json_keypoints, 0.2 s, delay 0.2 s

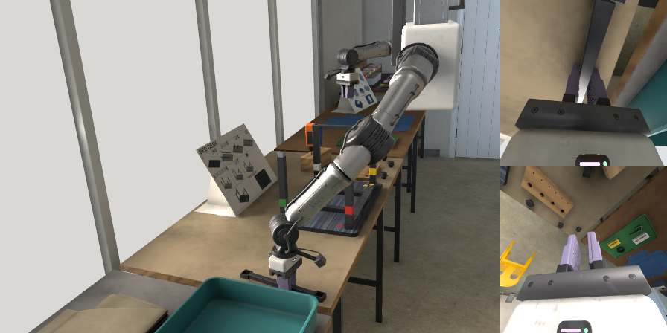R 330 -400 346, 0 0 -100, 72 -70 0, 16. L 371 687 14, 0 0 -100, 28 96 0, 16. Base. Camera 63 1776 754, 32 -89 -32, -95 -31 -8
{"right": {"points": [329.4, -400.2, 465.7, 316.8, -387.7, 345.6, 342.8, -413.0, 345.7]}, "left": {"points": [370.5, 686.8, 133.5, 375.9, 703.9, 13.5, 365.9, 669.4, 13.5]}, "base": [0.0, 0.0, 0.000]}

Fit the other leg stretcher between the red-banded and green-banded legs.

{"right": {"points": [329.2, -400.1, 465.5, 316.5, -387.6, 345.4, 342.6, -412.9, 345.5]}, "left": {"points": [370.8, 685.4, 148.5, 374.0, 694.8, 28.5, 368.3, 675.6, 28.5]}}
